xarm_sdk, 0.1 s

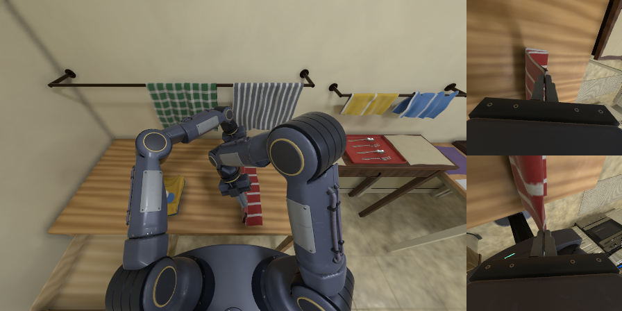R 311 -42 1012, -38 -36 -85, 0 -92 39, 2. L 615 -43 1009, 0 -39 -92, 0 -92 39, 2. Base. Head 0 49. Camera 52 1 1596, 66 0 -75, 0 -100 0
right.set_servo_cartesian([310.8, -41.5, 1012.3, 155.2, 20.2, -9.2])
right.set_gripper_position(17)
left.set_servo_cartesian([614.7, -43.0, 1009.4, 156.9, 0.1, -0.2])
left.set_gripper_position(18)
base.move(0.0, 0.0, 0.0)
head.move(0.0, 48.8)

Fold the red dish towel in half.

right.set_servo_cartesian([310.9, -24.1, 995.7, 154.9, 20.0, -9.2])
right.set_gripper_position(0)
left.set_servo_cartesian([615.0, -25.6, 992.5, 156.3, 0.2, -0.2])
left.set_gripper_position(15)
head.move(-0.1, 48.7)
